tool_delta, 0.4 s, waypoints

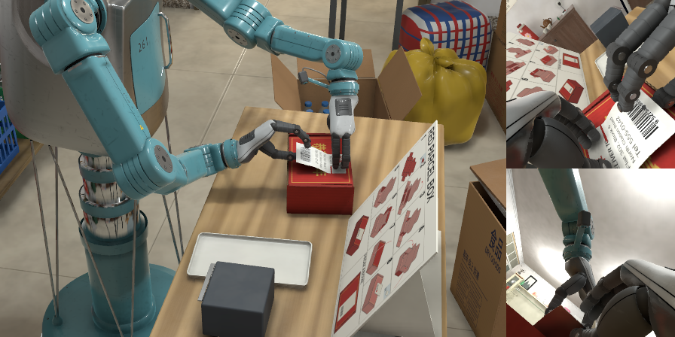R 105 907 1448, 94 34 -5, 34 -94 -2, 23, tips 16 26 124, 21 63 125, 4 63 125. L 182 932 1443, 0 100 1, -5 -1 100, 26, tips 15 -26 125, 21 -67 126, 4 -67 125. Base. Camera 1020, 0 55 83, 100 0 0

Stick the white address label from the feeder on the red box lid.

R494489458500500500509t499495500i500508500m500508500 L501501506500500500501t500499499i500499500m501498501 B500500500
